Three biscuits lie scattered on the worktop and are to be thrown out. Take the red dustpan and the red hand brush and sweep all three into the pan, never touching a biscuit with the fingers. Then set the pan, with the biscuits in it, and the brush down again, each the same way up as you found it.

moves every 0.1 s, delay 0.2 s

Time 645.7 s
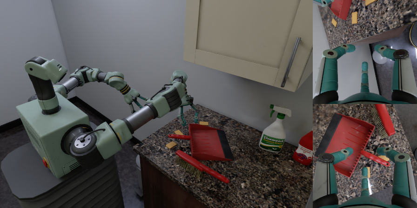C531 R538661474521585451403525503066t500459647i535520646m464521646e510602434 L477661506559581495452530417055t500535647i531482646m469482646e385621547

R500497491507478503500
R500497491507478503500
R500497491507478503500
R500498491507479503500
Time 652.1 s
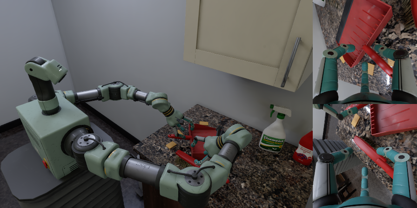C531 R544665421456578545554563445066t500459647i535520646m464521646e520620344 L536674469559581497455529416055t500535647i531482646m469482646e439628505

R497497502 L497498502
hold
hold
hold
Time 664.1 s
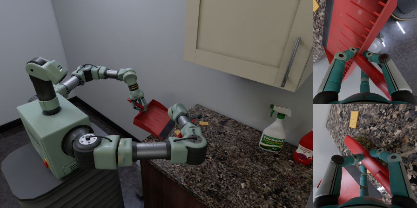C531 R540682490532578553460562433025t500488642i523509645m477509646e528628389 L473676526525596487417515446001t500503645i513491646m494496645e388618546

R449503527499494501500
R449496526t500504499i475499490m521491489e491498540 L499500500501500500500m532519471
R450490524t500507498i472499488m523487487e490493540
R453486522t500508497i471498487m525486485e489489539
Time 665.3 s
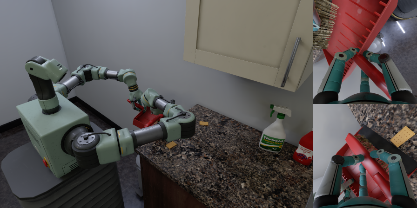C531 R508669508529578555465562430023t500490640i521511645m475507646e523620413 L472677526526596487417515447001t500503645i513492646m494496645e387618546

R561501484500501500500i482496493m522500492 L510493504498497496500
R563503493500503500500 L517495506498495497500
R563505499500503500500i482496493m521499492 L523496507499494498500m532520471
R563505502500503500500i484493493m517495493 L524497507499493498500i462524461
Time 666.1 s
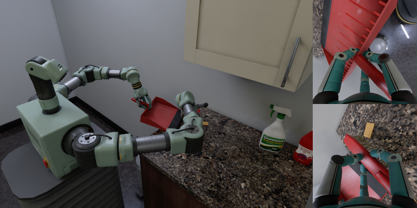C531 R552671500530579554461561431026t500487642i523509646m477508646e527624398 L482674530533593487424519438001t500503645i513492646m494496645e391619545

R553504501500503499500 L520497506500494499500
R543503501 L516497505500495499500
R525500500500502499500 L509497502
Rt500500499i484498494
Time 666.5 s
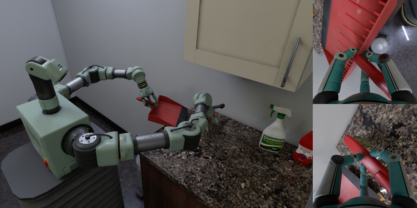C531 R575673501532579553459562433026t500487642i523509646m477508645e525626406 L491674533534593490429519432001t500503645i513492646m494496646e399619541

Lm531520471
R497496499
Rt500502499i482495492m517495493
Rt500505498i478493490m521493490
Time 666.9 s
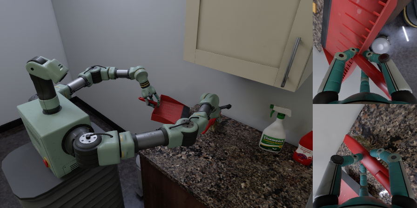C531 R582674502533578552458562434026t500486642i523509646m477508645e524626410 L493673534535593491431519430001t500503645i513492646m494496646e401619540

Rt500506497i477493489m522492489
Rt500505498
R496497499t500502499i478494490m522494490 Lm531520472
R496497498t500500501i479495490m521495490 Li462524460
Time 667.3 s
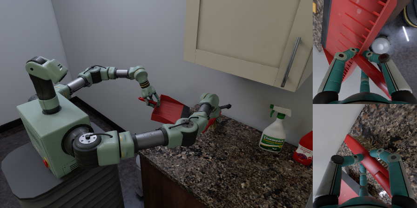C531 R582674502534578552458562434024t500489640i522509646m476507645e524626411 L493673534535593491431519430001t500503645i513492646m494496646e401619540

Rt500499501i480495492m520496492
Ri481496492m519497492
Rt500498501i482497493m519498493
Ri483497493m518498493
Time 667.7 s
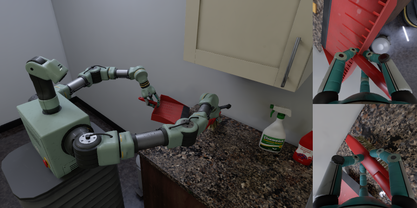C531 R582674502534578552458562434024t500489641i522509646m476507645e524626410 L493673534535593491431519430001t500503645i513492646m494496646e401619540

Rt500498501i483498493m517498494
R497498500501502499500t500498501m517498494 L501498502
R497498502503506497500 L506499507502500501500
R498504502505507496500t500499500i484498493 L511501509503500504500
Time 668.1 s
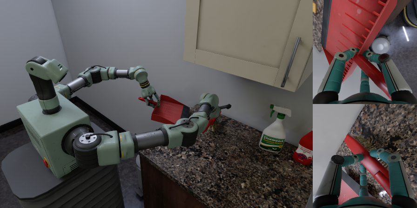C531 R582674502534578552458562434025t500488642i523509646m476508645e524626410 L493673534535593491431519430001t500503645i513492646m494496646e401619540

R501513501505507497500i483497493 L513503507504500508500
R499520501t500501499m518498493 L511505503503500509500
R492521505502502499500t500503499i481495492m520496492 L508505499503500508500
R481516513t500504498i480491490m521493490 L503503499502500505500
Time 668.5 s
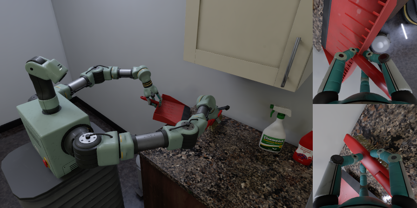C531 R582677502541574553455567441026t500486642i523510646m476508646e524630409 L497675537528596494429516431001t500503645i513491646m494496646e411617535

R468509523t500504498i479491490m522493490 L500500499
R461505529499498500500i479494491m520494491
R461505529499494500500i479496492m519495492
R465505526499488501500i478497491
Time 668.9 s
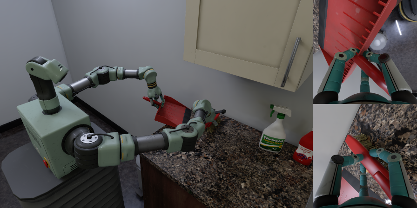C531 R576682508542573554455568442024t500487641i524506645m477507645e523633412 L499676536522597496428513431001t500503645i512492646m493496646e415616532

R468504521499483501500t500505498m520494491
R469502517500480501500i477498491m520493490
R469501513500478501500 Lm531521472
R466501511500479501500t500504498i478499491m519492490
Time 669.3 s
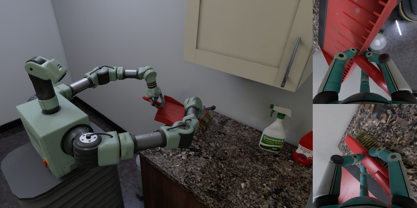C531 R565683516535573558463568437024t500487641i524506645m478508646e521633415 L499677537522597496428513431001t500503645i512492646m493496646e415616532

R462501511500483501500i478499492
R457497512500488501500i478500492
R452492512e499494507
R451487512m519492490
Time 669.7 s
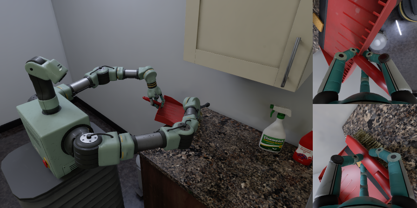C531 R554683521520573565479568430024t500487641i524506645m477508646e521634415 L499676537522597496428513431001t500503645i512492646m493496646e415616532

R452485512i478500492
R461482509m519492490
R473477506m519491490
R494473500i478500492 L498497499
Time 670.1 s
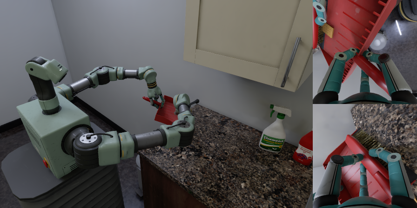C531 R538679526517573566483568429024t500488641i523506645m477508646e521631416 L499677537522597496428513431001t500503645i512492646m493496646e415616532

R517471494i479498492m521494490 L496496499500500498500
R537476488t500501500i481494492m522497491 L495495500500499496500
R550484484i483491492m522499491 L494495500499499495500
R546494477500501500500t500499501i484491492m522500492 L487494498499501494500
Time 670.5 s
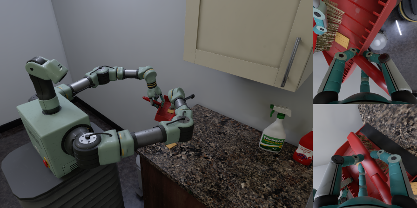C531 R534671527516574566483568429024t500489640i520513645m475503645e521626417 L499676537523597495428513431001t500503645i512492646m493496646e415616532

R530500466500503500500i485492493m521500492 L474494493499504495500
R506504456500505500500t500498501m519500493 L460495488499507496500e459508524
R485506449500507499500i484496494m518500493 L450495483499509497500m531521471e455508524
R472507446500508499500t500498501i484497494m517500494 L445496481499509498500e452507522
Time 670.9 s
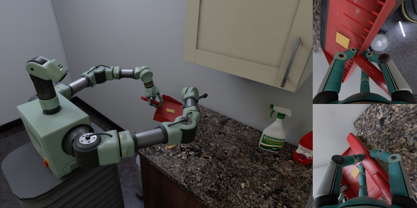C531 R551669520517574566481568429024t500489641i522510646m476506645e523625412 L495675536528596494429517432001t500503645i512491646m493496646e407617537

R467508445500508500500m516499494 L443496480499510498500e452502519
R469508450500507500500 L447497482499509499500e457501514
R473507457500506501500 L455497485499508499500
R480506469499504501500i484495493m516497493 L468499489499506500500
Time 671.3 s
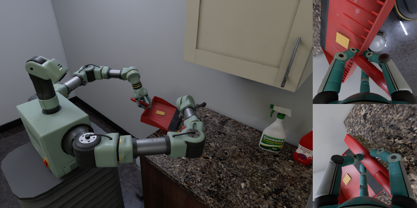C531 R544671501523573564476568431025t500487641i523509646m477508645e528626392 L477674530530595491422519440001t500503645i512491646m493496646e389618545

R489501484 L482497494
R496498495499501500500
Rt500501500i483495493
Ri482495492m517496493
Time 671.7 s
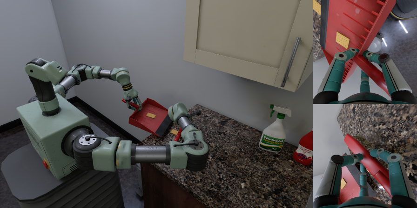C531 R537674488527573563471568433025t500487642i523509646m477507645e528628381 L465674525529595488418519447001t500503645i512491646m493496646e378618548

R498498499t500501499
R500501498m516496493 L502496501501501501500
R503505497499501500500i483496493m516497494 L507494505503502504500
R506513496498501501500m517497493 L512495509504502506500
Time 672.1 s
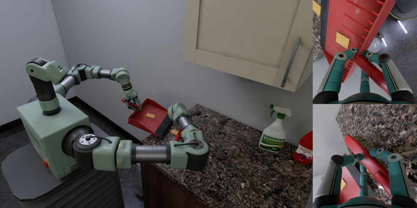C531 R537674488527574562471567432025t500487642i523509646m477507645e528628381 L464674525529595488417518447001t500503645i512491646m493496646e378618548

R507520496498501501500t500503499i480494491m519495492 L513501510505502507500
R499522500t500504499i479493490m520495491 L510506508504502506500
R484517506m521495491 L504508504
R468509514t500502499i479494490m520495491 L500506501
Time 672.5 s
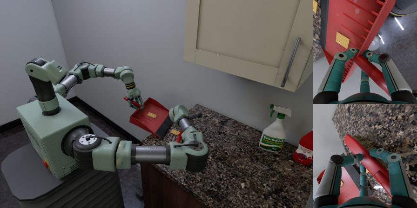C531 R539679487527575560470566431025t500487641i523509646m477507645e528630381 L468674528522597491415514449001t500503645i512491646m493496646e385615546

R457507518i480496492m519496492 Lt500471477i463524461
R451507521498501501500t500502499i480498492m518496492
R451506523498503501500t500503499i479498492m519495492
R451501523499504501500t500504498i477498491m519493490e494499545 Lm531522471
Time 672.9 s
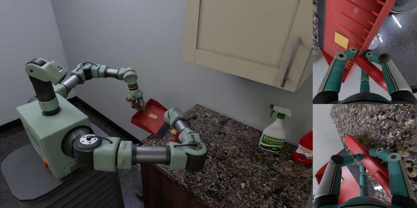C531 R531682491528574561470567432025t500487641i524507645m477507645e528633386 L469676529519598493414513451001t500503645i512492646m493496646e388615545

R450498523i477499491m520492490
R449492524m519490489
R451489523i477501491
R457487520t500505498i477500491m521491489
